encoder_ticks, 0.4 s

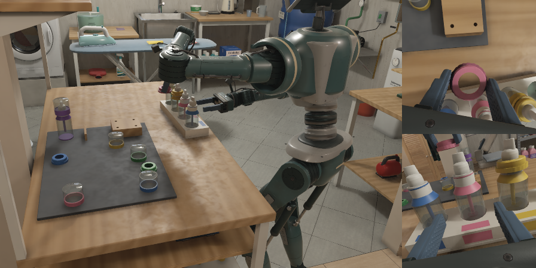R joints 39 19 -79 102 -19 -12 -119, 400 170 80, 39 92 -7, 92 -39 -1, 70. L joints 98 67 -89 118 -103 97 95, 441 335 186, 24 24 -94, 72 -69 1, 51. Torso joints 418. Base. Camera -602 1170 639, 64 -63 -44, -69 -72 3
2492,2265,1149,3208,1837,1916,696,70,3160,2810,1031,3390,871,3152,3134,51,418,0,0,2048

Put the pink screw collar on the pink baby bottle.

2492,2265,1148,3208,1837,1916,696,70,3173,2665,1073,3455,941,3227,3307,40,418,0,0,2048
